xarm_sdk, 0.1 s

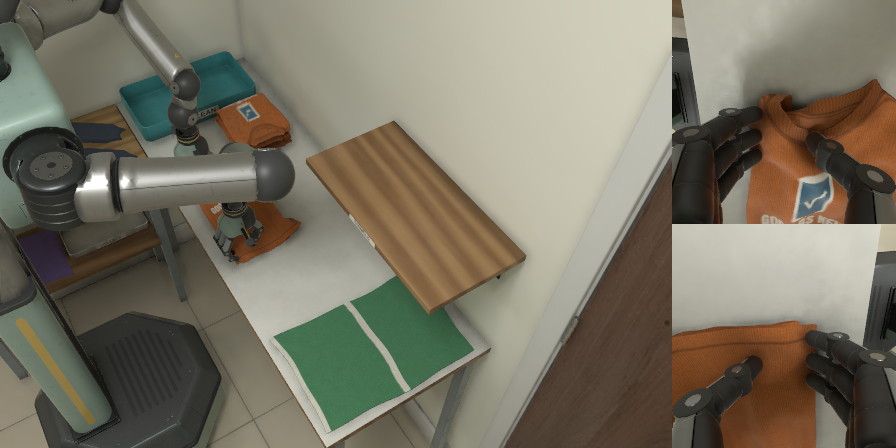R 409 -115 782, 0 0 -100, -100 0 0, 40, tips 0 -29 145, 23 28 146, 0 28 146, -23 28 147. L 412 166 780, 0 0 -100, 100 2 0, 41, tips 0 30 145, 23 -28 147, 0 -28 147, -23 -28 147. Base. Camera 80 -1090 2130, 33 53 -78, 85 -52 1
right.set_servo_cartesian([409.0, -115.0, 782.0, -179.8, 0.0, -89.7])
right.set_gripper_position(268)
right.move_thumb(0.0, -29.4, 144.9)
right.move_index(23.0, 27.9, 146.4)
right.move_middle(0.0, 28.1, 146.3)
right.move_ring(-23.0, 27.7, 146.6)
left.set_servo_cartesian([412.4, 166.1, 780.2, 180.0, 0.0, 90.9])
left.set_gripper_position(273)
left.move_thumb(0.0, 29.8, 145.1)
left.move_index(23.0, -28.2, 146.8)
left.move_middle(0.0, -28.4, 146.6)
left.move_ring(-23.0, -27.9, 146.8)
base.move(0.0, 0.0, 0.0)

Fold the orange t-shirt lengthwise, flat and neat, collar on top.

right.set_servo_cartesian([409.4, -115.6, 780.3, -179.8, 0.0, -89.7])
right.set_gripper_position(271)
right.move_thumb(0.0, -29.8, 145.0)
right.move_index(23.0, 28.0, 145.7)
right.move_middle(0.0, 28.2, 146.2)
left.set_servo_cartesian([412.2, 166.4, 777.9, 180.0, 0.0, 90.9])
left.set_gripper_position(272)
left.move_thumb(0.0, 30.4, 145.0)
left.move_index(23.0, -27.4, 146.8)
left.move_middle(0.0, -28.3, 146.6)
left.move_ring(-23.0, -27.4, 146.9)
base.move(0.1, 0.0, 0.0)
